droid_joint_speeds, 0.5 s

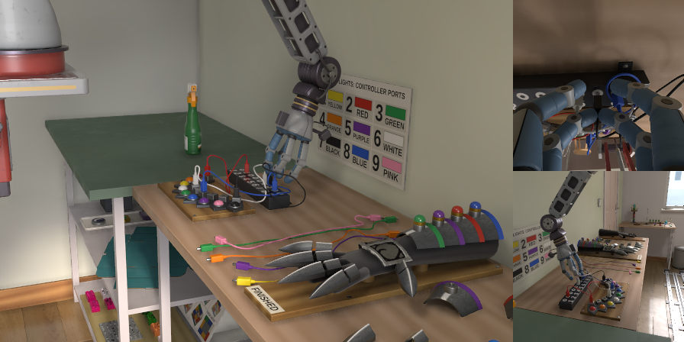R joints -11 78 67 4 58 99, 699 121 62, -40 -2 -91, 0 -100 2, 26, tips 18 -21 146, 18 21 147, -18 7 144, -18 -9 145. Torso joints 599. Base. Camera 81 -1144 451, 39 88 -26, 92 -40 1

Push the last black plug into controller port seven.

[0.00, 0.06, -0.03, 0.00, -0.03, 0.00, 0.79, 0.000, 0.000, 0.000, 0.000, 0.000, 0.000, 0.000, 0.000, 0.000, 0.000, 0.000, 0.000, 0.000, 0.000, 0.000, 0.000]
